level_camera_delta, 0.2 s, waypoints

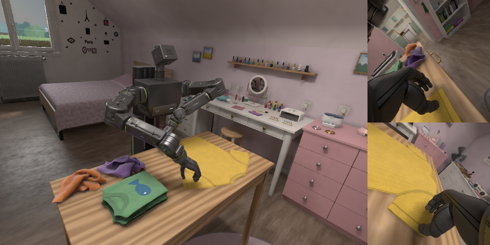R 69 548 713, 0 100 1, 99 0 15, 34, tips 13 16 104, 18 62 106, 3 63 106, -10 63 102, -23 65 92. L -73 548 992, 0 100 1, 74 -1 67, 30, tips 13 -18 104, 18 -60 105, 3 -61 106, -10 -61 102, -23 -63 92. Base. Camera 1387, 3 37 93, 100 -8 0

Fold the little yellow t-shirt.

R500502500500500500501t500499500i500500500m500500500r500500500l500500500 L498502499500502500501t500500500i500500500m500500500r500500500l500499500
